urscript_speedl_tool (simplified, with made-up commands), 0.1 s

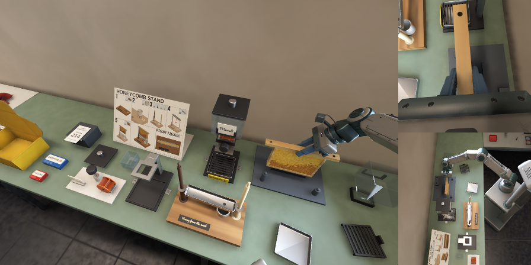R 396 586 453, -50 85 16, 30 0 95, 26. Base. Head 60 47. Camera 1617, 0 73 68, 100 0 0

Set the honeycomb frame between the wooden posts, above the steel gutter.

speedl(in_tool([0.136, -0.186, -0.052, 0.00, 0.00, 0.00]), a=5)
rq_move(255)
set_base([0.000, 0.000, 0.00])
set_head([0.00, 0.00])
